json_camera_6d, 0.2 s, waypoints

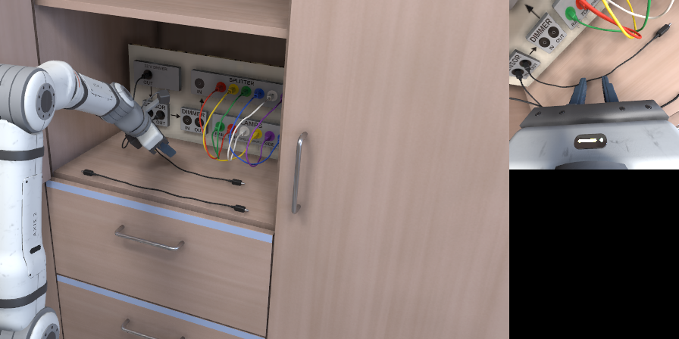R -216 -55 1454, 39 39 83, 54 63 -55, 29. Base. Camera 655, 5 -90 -43
{"arm": {"position": [-0.216, -0.055, 1.454], "rotation": [0.744, -0.667, -0.033, 0.543, 0.633, -0.551], "gripper": 0.029}, "base": [0.000, 0.000, 0.000]}

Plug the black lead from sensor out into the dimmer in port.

{"arm": {"position": [-0.187, -0.024, 1.425], "rotation": [0.747, -0.659, -0.093, 0.433, 0.587, -0.684], "gripper": 0.029}, "base": [0.000, 0.000, 0.000]}
